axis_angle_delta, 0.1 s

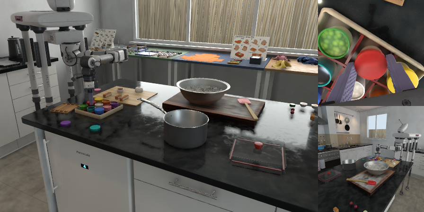R 690 -144 45, 1 -1 -100, -85 52 -1, 47. Base. Camera 1966 -871 557, -66 66 -36, 71 71 0

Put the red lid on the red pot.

position: 0.2 0.1 -1.6; rotation: 0.81 0.48 0.34 0.2; gripper: 3.8
base: 0.0 0.0 0.0
